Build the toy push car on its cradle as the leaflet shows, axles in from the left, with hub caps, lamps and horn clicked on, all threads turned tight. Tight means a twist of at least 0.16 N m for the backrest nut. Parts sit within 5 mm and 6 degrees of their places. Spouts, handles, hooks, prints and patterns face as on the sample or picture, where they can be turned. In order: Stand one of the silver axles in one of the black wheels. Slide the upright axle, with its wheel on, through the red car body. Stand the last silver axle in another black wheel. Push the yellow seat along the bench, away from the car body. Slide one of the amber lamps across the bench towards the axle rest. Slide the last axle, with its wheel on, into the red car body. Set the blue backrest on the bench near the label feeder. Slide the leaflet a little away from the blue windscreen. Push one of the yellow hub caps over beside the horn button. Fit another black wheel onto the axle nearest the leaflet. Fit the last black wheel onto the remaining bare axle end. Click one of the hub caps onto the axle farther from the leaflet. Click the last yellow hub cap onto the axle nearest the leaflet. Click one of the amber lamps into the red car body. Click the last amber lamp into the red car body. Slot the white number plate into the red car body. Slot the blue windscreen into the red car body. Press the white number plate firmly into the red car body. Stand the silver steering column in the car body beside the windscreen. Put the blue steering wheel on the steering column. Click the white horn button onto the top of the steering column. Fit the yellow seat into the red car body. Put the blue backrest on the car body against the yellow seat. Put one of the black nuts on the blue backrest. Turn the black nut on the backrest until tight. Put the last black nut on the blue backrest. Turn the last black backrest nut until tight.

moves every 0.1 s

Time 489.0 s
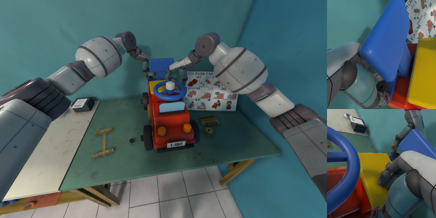C542 R522580394498600502419497559051t521522653i534594654m509594654e625579317 L483586433505600496434500425014t521465653i523417655m509446593e409554320 E491541

Lt501489498i501509498m500501496
Lt501487497i501511497
Rm500501501 Lm500500496
Lt501488497i501511497m500500496
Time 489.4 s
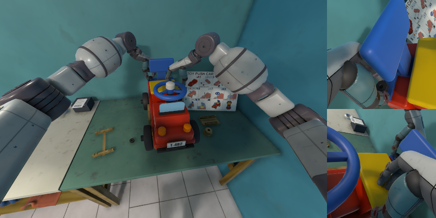C542 R522580394498600501419497559051t521522653i534594655m509594654e625579317 L483586433505600496434501425011t521464653i523419655m509446589e409555320 E491541

Lm500500496
Lm500500496
Ri500503500
Lm500500496
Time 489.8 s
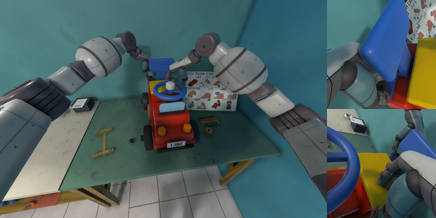C542 R522580394498600501419497559051t521522653i534594655m509594654e625579317 L483586433505600496434500425011t521464653i523419655m509446584e409555320 E491541

hold
Lm500500496
Rm500502501
hold
Lm500498499
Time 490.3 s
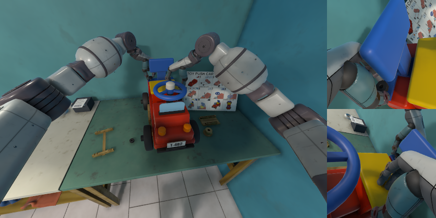C542 R522580394498600501419497559051t521522653i534594654m509594654e625579317 L483586433505600496434500425012t521464653i523419655m509445579e409554320 E491541

Ri500503501
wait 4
L500502503
hold
hold
Lt501489497m500500501
Lt500500499i500500499m500500502
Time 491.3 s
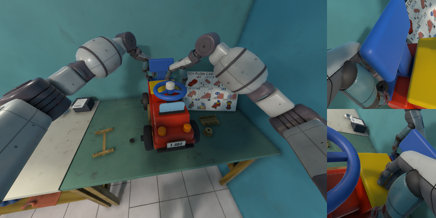C542 R522580394498600501419497559052t521522653i534594655m509594654e625579317 L483586433505600496434500425012t521464653i523419654m509444579e409555320 E491541

Rm501501501 Lt500505500i500495500m500500503
Lm500500503
Lm500500503
Lm500500503
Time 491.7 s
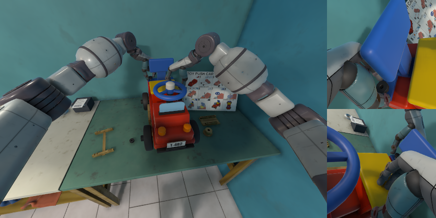C542 R522580394497600501419497559052t521522653i534594655m509594654e625579317 L483586433505600496434500425019t521469653i523414654m509444583e410554320 E491541

hold
Lt500497500i500503500m500500502
Lt501490499i501509499m500500502
Ri500502500 Lt501484497i501515497
Rm500501501 Lt498484497i502516497
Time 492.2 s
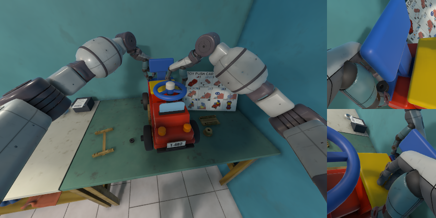C542 R522580394498600501419497559052t521522653i534594655m509594654e625579317 L483586433505600496434500425013t521465653i523419654m509444586e409555320 E491541

Li503514497m500500501
Ri499502501 Lt497485497i504514497
Rm500501502 Lt497485496i505514496
Lt496483497i505515496
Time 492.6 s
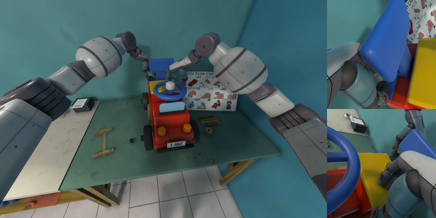C542 R522580394498600501419497559051t521522653i533594655m509594655e625579317 L483586433505600496434501425011t517464653i526420655m509444587e409554320 E491541

R500510501 Lt496482497i505516496
Lt497481498i504516496
Ri500502500 Lt499481498i503517496
Lt501481498i501516496m500500501
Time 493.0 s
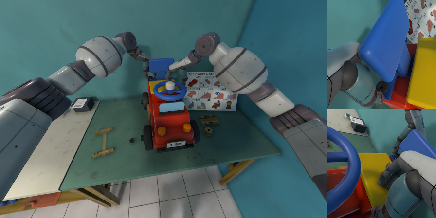C541 R522580394498600502419497559052t521522653i533594655m509594655e625579318 L483586433505600496434500425006t509461654i534423655m509444587e409554320 E491541

Rm500500501 Lt496495500i504503500
Lt496499500i504500500
Lt496501499i505498499
Ri501502500 Lt499503499i502496499
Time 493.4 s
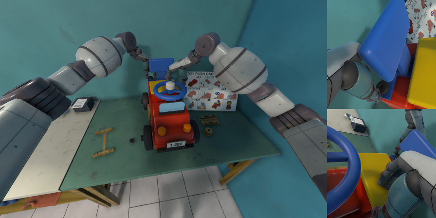C542 R522580394498600502419497559051t521522653i533594655m509594655e625579317 L483586433505600496434500425002t502457654i541426655m509444588e410554320 E491541

Lt505507500i496493500
Rm501501500 Lt513511500i488490500
Lt517510500i483492500
Lt514505500i486496500
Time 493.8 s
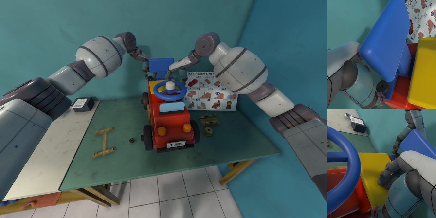C542 R522580394498600502419497559052t521522653i534594654m509594654e625579317 L483586433505600496434500425015t513466653i531416654m509444588e410554320 E491541

Rm500501501 Lt509496499i493505499
Lt504487498i498512498
Lt503484497i501516497
Lt499485497i502514497
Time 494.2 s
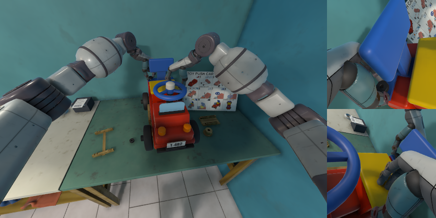C542 R522580394498600501419497559052t521522653i534594654m509594654e625579317 L483586433505600496434500425012t520464653i523419654m509444588e410554320 E491541

R500510501 Lt498486497i503514497
Ri500501501 Lt497485496i504514496
Lt496484496i505515496
Lt497483497i506515496
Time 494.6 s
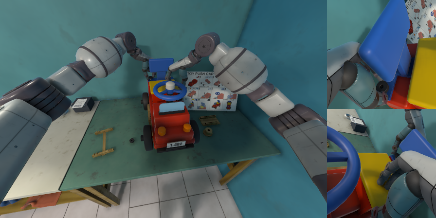C542 R522580394498600501419497559052t521522653i534594655m509594654e625579317 L483586433505600496434501425011t516464653i527420655m509444588e409555320 E491541

Rm500501501 Lt497481497i505516496
Ri499501500 Lt499481498i504517496
Lt500481498i502517496
Lt503482498
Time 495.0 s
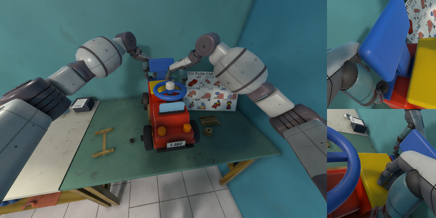C541 R522580394497600501419497559052t521522653i533594655m509594654e625579318 L483586433505600496434500425003t507458653i537425655m509444588e409554320 E491541

Lt496497500i503502500
Lt495501500i504498500
Lt496503500i503497500
Lt502506500i499494500
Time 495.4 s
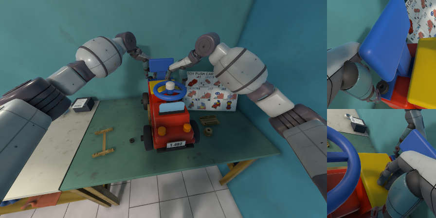C542 R522580394498600501419497559051t521522653i533594655m509594654e625579317 L483586433505600496434500425002t501458653i542426655m509444588e410554320 E491541

Lt510509500i491491500
Ri500500501 Lt517510500i484490500
Lt516508500i484493500
Lt511500499i490501499
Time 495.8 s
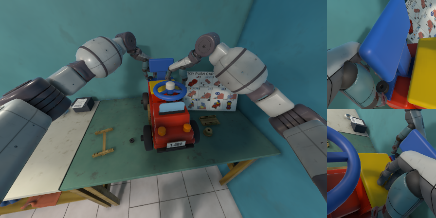C542 R522580394497600501419497559051t521522653i534594655m509594655e625579317 L483586433505600496434501425017t516467654i528415655m509444588e410554320 E491541

Rm501501501 Lt506491498i497510498
Lt503484497i500516497
Lt499485497i502515497
Ri500501500m501502501
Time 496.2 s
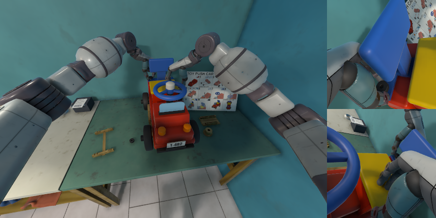C542 R522580394497600501419497559051t521522653i534594655m509593655e625579317 L483586433505600496434501425012t520464653i523419654m509444588e410554320 E491541

Lt498485496i504514496
Lt497484497i505515496
Rm500502501 Lt496483497i506515496
Lt497482497i506516496
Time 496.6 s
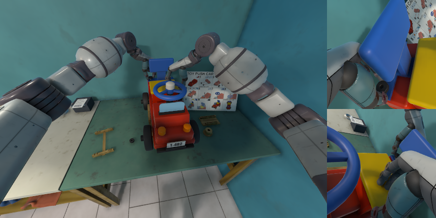C542 R522580394497600501419497559051t521522653i534594655m510594655e625579317 L483586433505600496434501425011t515463653i529420655m509444588e410554320 E491541

Lt497481497i504517496
Lt499481498i502517496
Lt502482498i500516496
Ri500500499 Lt497497500i504503500
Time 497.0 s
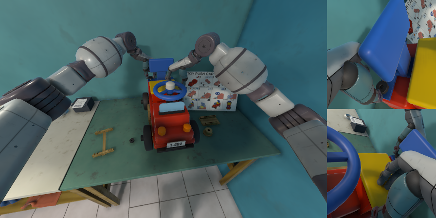C541 R522580394498600502419497559052t521522653i534594655m509594655e625579317 L483586433505600496434500425001t505457653i537426655m509444588e409554320 E491541

Lt497500500i505500500
Rm500502501 Lt496502500i505498500
Lt499504500i501495500
R501510501i500500501 Lt506508500i493491500
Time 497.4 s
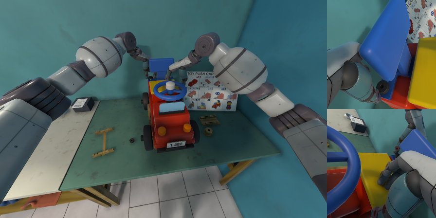C542 R522581394498600502419497559051t521522653i534594654m509593654e625579317 L483586433505600496434500425003t501458653i543425655m509444588e410554320 E491541

Lt515510500i486490500
Lt518509500i483492500
Lt514504499i488498499
Lt507495499i494507499
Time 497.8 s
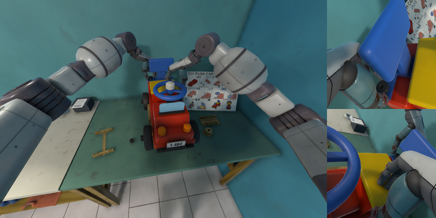C542 R522580394498600501419497559052t521522653i534594654m509594654e625579317 L483586433505600496434501425017t519467653i525415655m509444588e410554320 E491541

Lt503487497i499514497
Ri500499501 Lt502484497i501515497
Lt498485497i502515497
Rm499502502 Li503514497
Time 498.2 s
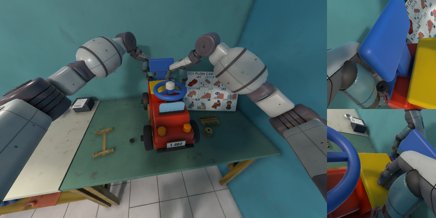C542 R522580394497600501419497559052t521522653i534594655m509594654e625579317 L483586433505600496434501425012t520464653i523419655m509444588e410555320 E491541

R500511501 Lt497485497i505515496
Lt496484497i506515496
Ri500499500 Lt496482497i506516496
Lt497481497i505517496
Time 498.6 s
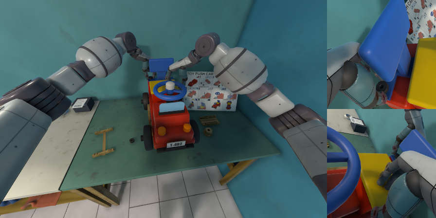C541 R522580394497600502419497559051t521522653i533594655m509594655e625579317 L483586433505600496434501425009t513462653i531421655m509444588e410554320 E491541

Rm500503501 Lt499481498i503517496
Lt501482498i501517496
Lt504483498
Ri501500499 Lt497499500i504501500
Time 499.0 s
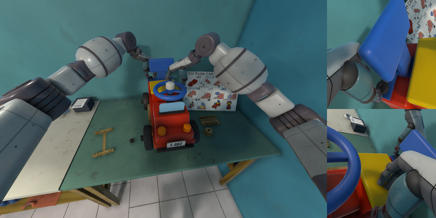C541 R522580394497600502419497559051t521522653i533594655m509594655e625579318 L483586433505600496434500425000t504456653i539427655m509444588e409554320 E491541

Lt496502500i505498499
Lt497504500i503496499
Ri500499500 Lt503507500i497493500
Lt511510500i489490500
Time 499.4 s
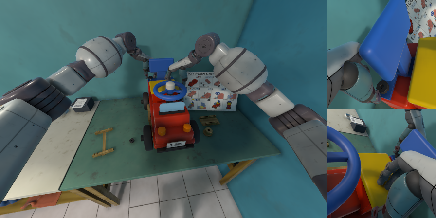C542 R522581394498600502419497559051t521522653i534594654m509594654e625579317 L483586433505600496434500425005t502459653i542423654m509444588e410554320 E491541

Rm500503502 Lt517510500i483491500
Ri500499501 Lt515506500i485495500
Lt510498499i491503499
Lt505489498i498511498
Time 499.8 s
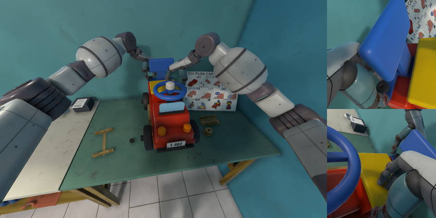C542 R522580394498600502419497559051t521522653i534594655m509594654e625579317 L483586433505600496434501425017t520467653i524416654m509444588e410554320 E491541

Lt503484497i501516497
Rm501504501 Lt499485497i502515497
Lt498486497i503515497
Lt497485496i504515496
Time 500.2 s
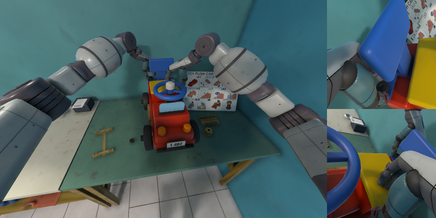C542 R522580394497600502419497559051t521522653i534594655m509594654e625579317 L483586433505600496434501425012t519464653i524419655m509444588e410554320 E491541

Lt497484497i505515496
Lt498483497i506515496
Lt498482497i505516496
Lt499482498i504517496
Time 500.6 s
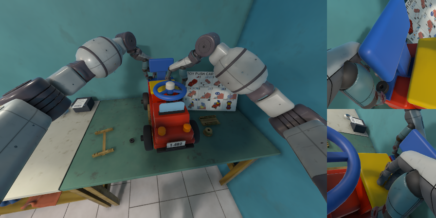C542 R522580394497600501419497559052t521522653i534594655m509594654e625579317 L483586433505600496434500425008t511461653i532422655m509444588e409555320 E491541

Lt501482498i502517496
Lt503482498i500516496
Rm500503502 Lt497497500i504502500
Lt495501500i504499500
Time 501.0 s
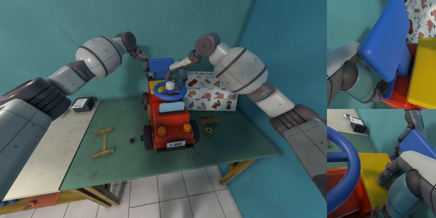C541 R522580394497600501420497559052t521522653i534594655m509594654e625579317 L483586433505600496434500425000t504456653i539427655m509444588e409554320 E491541

Lt496502500i504497500
Lt501505500i500495500
Ri499499500 Lt508509500i492491500
Lt516511500i485490500
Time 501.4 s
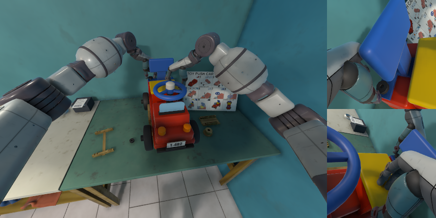C542 R522580394497600502419497559051t521522653i534594655m509594655e625579317 L483586433505600496434500425007t504460653i540422655m509444588e410554320 E491541

Lt517509500i483493500
Lt512502499i489499499
Lt506492498i495508498
Lt503485497i500515497
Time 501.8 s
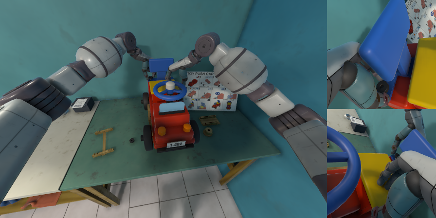C542 R522580394497600502419497559051t521522653i534594655m509594655e625579317 L483586433505600496434501425015t520466653i524417654m509444588e410554320 E491541

Rm500504501 Lt499485497i502516497
hold
Lt498486497i504515496
Ri500499500 Lt498485497i505515496
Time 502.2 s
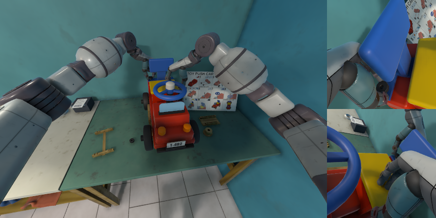C542 R522580394497600502419497559052t521522653i533594655m509594654e625579317 L483586433505600496434501425012t518464653i524419655m509444588e410554320 E491541

Lt498484497i506515496
Lt497483497i505516496
Lt498482498i504517496
Lt500482498i503517496
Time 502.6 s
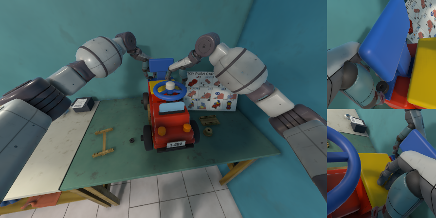C542 R522580394497600501419497559052t521522653i533594655m509594654e625579317 L483586433505600496434500425006t509460653i533423655m509444588e410554320 E491541

Rm501503502 Lt502482498i501516496
Lt497496500i504503500
Lt496500500i503500500
Lt495502500i504498499
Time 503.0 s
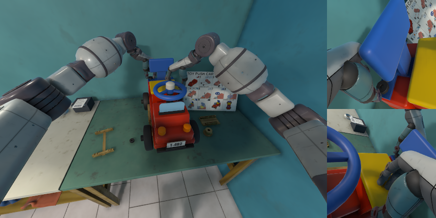C541 R522580394498600502419497559051t521522653i534594655m509594654e625579317 L483586433505600496434500425001t503456653i540426655m509444588e410554320 E491541

Lt498504500i501496499
L500502502t505508500i496492500
Lt514510500i488490500
Lt518509500i483492500
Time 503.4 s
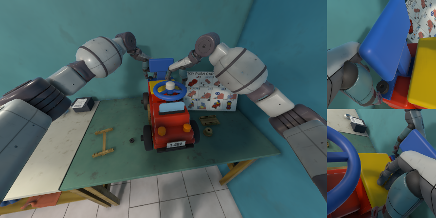C542 R522580394498600502419497559051t521522653i534594655m509594654e625579317 L483586433505600496434500425008t504461653i539421654m509444588e410555320 E491541

Lt514505500i486497500
Lt509496499i493505499
Lt504488498i498513498
Lt503484497i501516497
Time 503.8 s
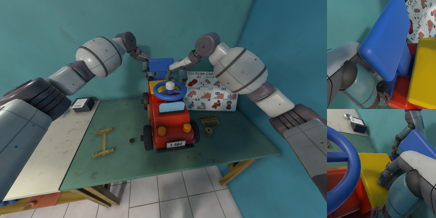C542 R522580394498600502419497559051t521522653i534594655m509594654e625579317 L483586433505600496434501425013t521465653i523418654m509444588e410555320 E491541

Lt498486497i502515497
Lt498486497i504515497
Lt497485497i505515496
Lt497484497i505515496
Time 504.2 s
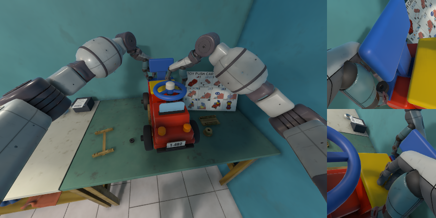C542 R522580394498600502419497559051t521522653i534594655m509594654e625579317 L483586433505600496434501425012t518464653i525419655m509444588e410555320 E491541

Lt497483497i505516496
Lt498482497i505516496
Lt499482498i504517496
Lt501482498i502517496
